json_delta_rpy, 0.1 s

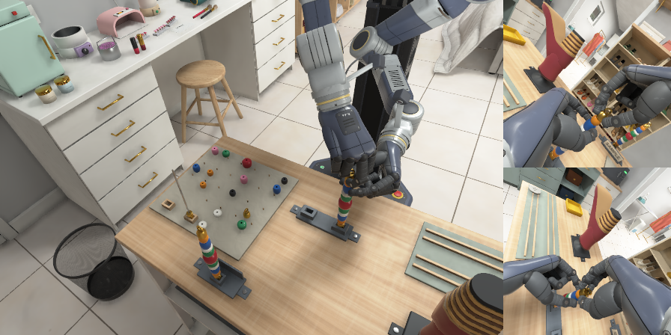R 561 126 193, 0 0 -100, 58 82 0, 9, tips 14 34 124, 24 57 125, 6 59 125, -9 40 59, -21 39 53. L 558 129 155, 78 -60 -18, -61 -79 0, 5, tips 16 -33 124, 16 -62 125, 7 -45 63, -10 -43 56, -22 -41 51. Base. Camera 992 237 652, -55 -45 -71, -55 83 -9

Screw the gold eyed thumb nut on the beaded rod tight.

{"right": {"position": {"x": -0.2, "y": -0.7, "z": -0.1}, "rotation": {"roll": 0.1, "pitch": 0.1, "yaw": -10.4}, "grip": 0.00}, "left": {"grip": 0.00}}
